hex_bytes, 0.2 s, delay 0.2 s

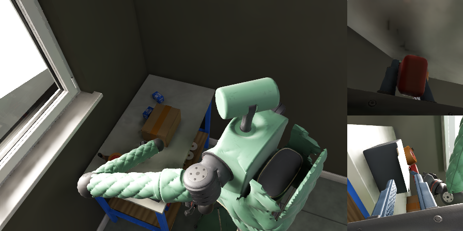R -109 1518 646, -91 3 42, -3 -100 2, 32. L -354 1511 914, -78 62 9, 13 30 -95, 22. Base. Camera 1597, -5 77 63, 100 7 0

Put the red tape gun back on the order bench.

8087FC7FC800800800B578B181E8817DB7B293DFFF800800800
